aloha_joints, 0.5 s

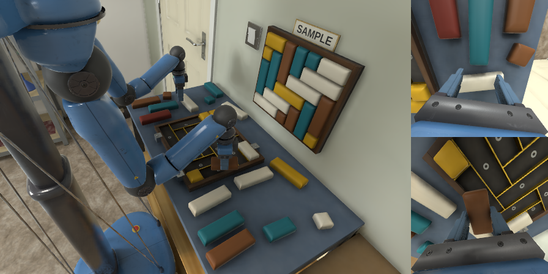R joints -4 4 117 2 -114 33, 459 -183 89, 12 4 -99, 47 88 9, 48. L joints 18 15 100 0 -115 -31, 491 349 71, 1 0 -100, 22 98 0, 71. Torso joints 845. Base. Camera 99 -677 741, 36 66 -66, 89 -45 4
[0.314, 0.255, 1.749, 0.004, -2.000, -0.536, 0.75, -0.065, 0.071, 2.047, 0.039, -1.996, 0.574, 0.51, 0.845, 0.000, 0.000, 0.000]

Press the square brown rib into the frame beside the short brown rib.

[0.499, 0.274, 1.723, 0.001, -2.001, -0.815, 0.75, -0.373, -0.057, 2.192, 0.019, -1.992, 0.536, 0.40, 0.845, 0.000, 0.000, 0.000]
